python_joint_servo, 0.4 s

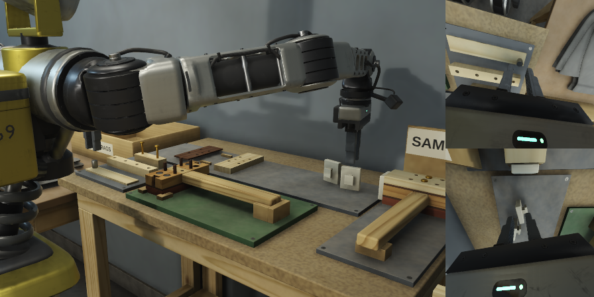R joints 99 30 -108 45 104 -86 -89, 599 -311 949, 0 0 -100, -98 -21 0, 25. L joints 117 78 -117 136 -87 86 -123, 297 280 939, 0 0 -100, 0 100 0, 26. Torso joints 386. Base. Camera -303 -725 1220, 72 65 -26, 67 -75 -1
right.servo_j([1.719, 0.532, -1.879, 0.791, 1.822, -1.497, -1.557])
right.gripper.move(0.025)
left.servo_j([2.041, 1.364, -2.042, 2.382, -1.512, 1.496, -2.146])
left.gripper.move(0.026)
torso.move(0.386)
base.move(0.000, 0.000, 0.000)

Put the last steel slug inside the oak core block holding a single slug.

right.servo_j([1.719, 0.533, -1.879, 0.792, 1.822, -1.497, -1.557])
left.servo_j([1.944, 1.356, -2.090, 2.376, -1.624, 1.408, -2.135])
